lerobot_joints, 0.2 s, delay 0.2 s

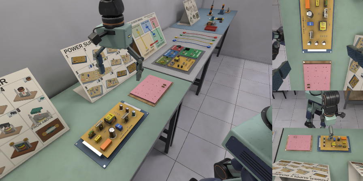R joints -32 30 14 86 -8 65 -88, 434 356 233, 0 0 -100, 71 71 0, 138. Torso joints 413. Base. Camera -6 490 528, 71 -32 -63, -43 -90 -3
{"j1.pos": -31.9, "j2.pos": 30.3, "j3.pos": 13.6, "j4.pos": 85.9, "j5.pos": -7.5, "j6.pos": 64.8, "j7.pos": -88.1, "grip.pos": 100, "t1.pos": 413.0, "forward.pos": 0.0, "left.pos": 0.0, "turn_left.pos": 0.0}

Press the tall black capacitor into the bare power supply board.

{"done": true}
